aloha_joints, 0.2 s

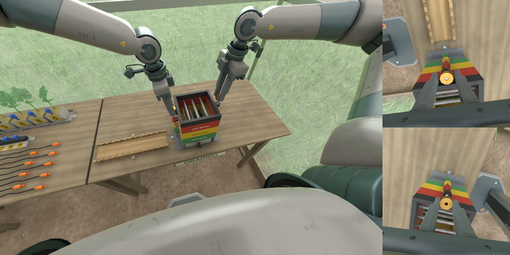R joints 111 54 -107 118 -74 77 -35, 522 -249 268, -1 15 -99, -100 -10 0, 30. L joints 118 13 -119 109 -67 55 -7, 521 -30 243, 0 -14 -99, 100 0 0, 40. Torso joints 763. Base. Camera 126 -20 657, 55 -14 -82, -25 -97 0
[2.063, 0.223, -2.069, 1.899, -1.177, 0.953, -0.122, 0.31, 1.942, 0.942, -1.865, 2.059, -1.294, 1.348, -0.607, 0.23, 0.763, 0.000, 0.000, 0.000]

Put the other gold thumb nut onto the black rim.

[2.062, 0.223, -2.069, 1.899, -1.177, 0.953, -0.122, 0.31, 1.931, 0.951, -1.865, 2.064, -1.301, 1.337, -0.621, 0.00, 0.763, 0.000, 0.000, 0.000]
